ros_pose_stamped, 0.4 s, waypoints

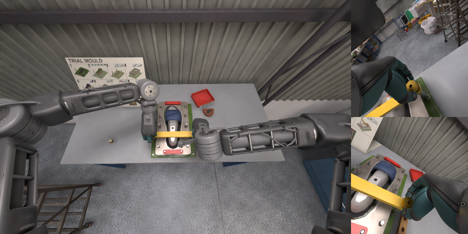R 410 -96 132, -1 0 -100, 99 -12 -1, 31, tips 16 23 124, 24 70 126, 7 69 126, -10 43 56. L 409 120 134, 0 0 -100, 100 -1 0, 30, tips 15 -23 124, 24 -68 125, 7 -69 126, -10 -43 56. Base. Head 0 63. Camera 223 0 672, 45 0 -89, 0 -100 0
right_pose: {position: {x: 0.4103, y: -0.0964, z: 0.1321}, orientation: {x: -0.749, y: -0.663, z: 0.004, w: 0.003}}
right_gripper: {position: 0.0311}
right_thumb: {thumb_x: 0.0162, thumb_y: 0.0232, thumb_z: 0.1242}
right_index: {index_x: 0.0236, index_y: 0.0696, index_z: 0.1258}
right_middle: {middle_x: 0.0070, middle_y: 0.0688, middle_z: 0.1258}
right_ring: {ring_x: -0.0099, ring_y: 0.0434, ring_z: 0.0560}
left_pose: {position: {x: 0.4085, y: 0.1196, z: 0.1336}, orientation: {x: 0.711, y: 0.703, z: -0.001, w: 0.000}}
left_gripper: {position: 0.0303}
left_thumb: {thumb_x: 0.0155, thumb_y: -0.0234, thumb_z: 0.1241}
left_index: {index_x: 0.0240, index_y: -0.0683, index_z: 0.1254}
left_middle: {middle_x: 0.0065, middle_y: -0.0691, middle_z: 0.1257}
left_ring: {ring_x: -0.0102, ring_y: -0.0432, ring_z: 0.0557}
base: {forward: 0.0000, left: 0.0000, turn_left: 0.000}
head: {pan: -0.002, tilt: 1.103}

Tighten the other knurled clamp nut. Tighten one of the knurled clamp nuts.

right_pose: {position: {x: 0.4098, y: -0.0952, z: 0.1319}, orientation: {x: -0.473, y: -0.881, z: 0.001, w: 0.005}}
right_gripper: {position: 0.0431}
right_thumb: {thumb_x: 0.0152, thumb_y: 0.0174, thumb_z: 0.1242}
right_index: {index_x: 0.0236, index_y: 0.0762, index_z: 0.1248}
right_middle: {middle_x: 0.0064, middle_y: 0.0765, middle_z: 0.1248}
right_ring: {ring_x: -0.0099, ring_y: 0.0410, ring_z: 0.0647}
left_pose: {position: {x: 0.4078, y: 0.1205, z: 0.1327}, orientation: {x: 0.346, y: 0.938, z: 0.001, w: -0.001}}
left_gripper: {position: 0.0430}
left_thumb: {thumb_x: 0.0154, thumb_y: -0.0173, thumb_z: 0.1241}
left_index: {index_x: 0.0238, index_y: -0.0755, index_z: 0.1254}
left_middle: {middle_x: 0.0066, middle_y: -0.0757, middle_z: 0.1257}
left_ring: {ring_x: -0.0101, ring_y: -0.0407, ring_z: 0.0647}
base: {forward: 0.0000, left: -0.0001, turn_left: 0.000}
head: {pan: -0.003, tilt: 1.102}
